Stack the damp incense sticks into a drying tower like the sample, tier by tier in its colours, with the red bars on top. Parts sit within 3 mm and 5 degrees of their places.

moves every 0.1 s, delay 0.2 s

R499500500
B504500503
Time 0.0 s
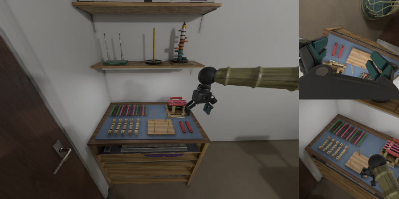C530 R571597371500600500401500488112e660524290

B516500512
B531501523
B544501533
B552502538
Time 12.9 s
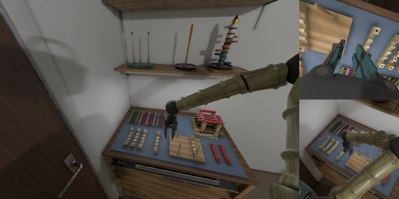C530 R532645371501600500402501521032e626519328

R466516507e467507523
R481517503e480507515
R492515501
R498512500
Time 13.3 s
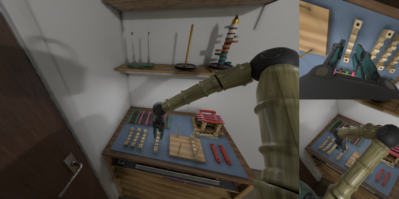C530 R515650374501600500402501522032e607520341

R500507500500500501500
hold
R500501499
hold
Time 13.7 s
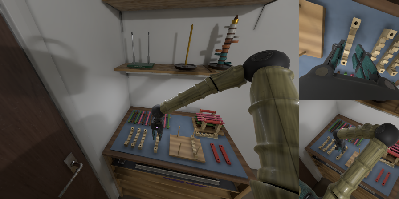C530 R514655374500600500402500522032e604522343

hold
R500507500
R501515501
R501522501e495512509
R500523500e495513509
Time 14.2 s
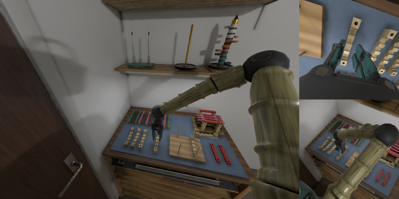C530 R514656374500600500402500522032e604523344

R500519500e495510507
R500513500e496507505
R499508500e497504504
R499505500e498503503
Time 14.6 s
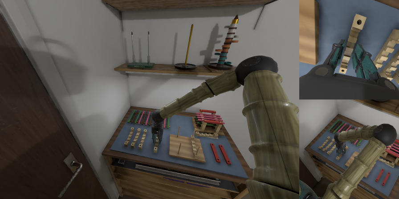C530 R514665374500600500402500522032e601528347

R500503500
hold
hold
R500499500500500500486
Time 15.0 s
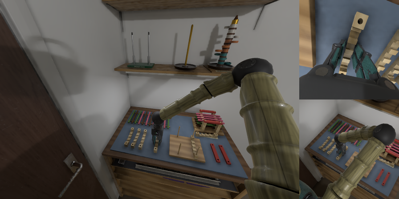C530 R514668374500600500402500522032e601529349

hold
R499500500
hold
hold
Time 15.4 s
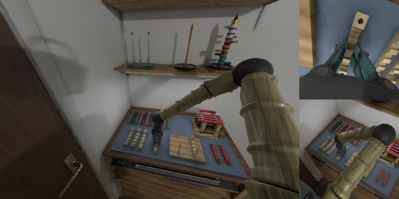C530 R514668374500600500402500522022e601529349

hold
R502491499
R505480499
R513467497e522484481
R522460495e533482473
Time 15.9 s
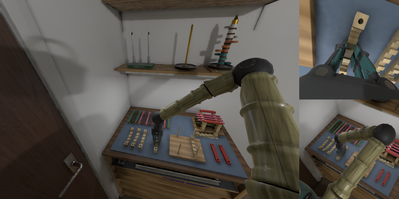C530 R514667374500600500402500522022e601529348

R529458493500499500500e539482468
R533460493e541485466
R535463492e541488465
R537464492e541491463
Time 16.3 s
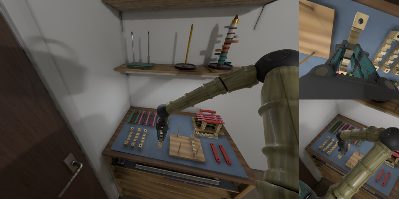C530 R523651373500600501402499521022e614521338

R538466492499499499500e541495462
R538469492
R536474493
R531481494
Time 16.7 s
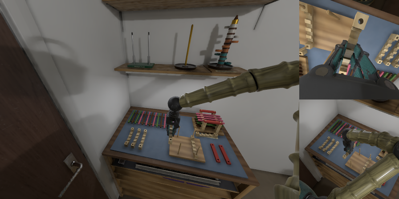C530 R539636370500600501402499520022e632517322

R519494496e518507485
R509506498e508507497
R503510500
R500507500
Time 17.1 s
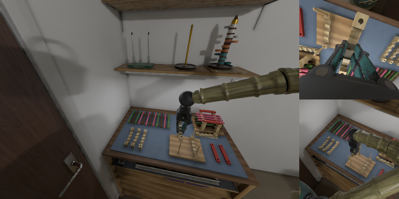C530 R551628368500600500402500520022e644518310

hold
hold
hold
hold
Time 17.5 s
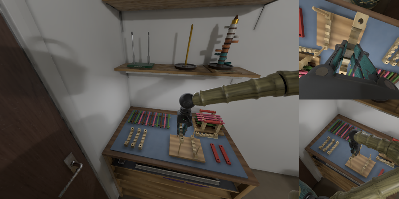C530 R552631367501600500402501520022e644519310

R499503500
R499507500500499500500
R499509500
R500511500
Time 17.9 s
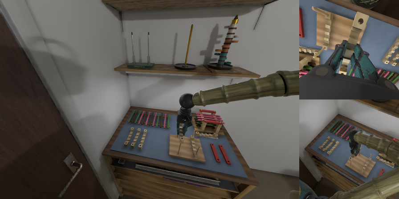C530 R552631367500600500402500520022e644520311

R500518500
R499527500e497511512
R499536500e497515516
R500541500e494515518
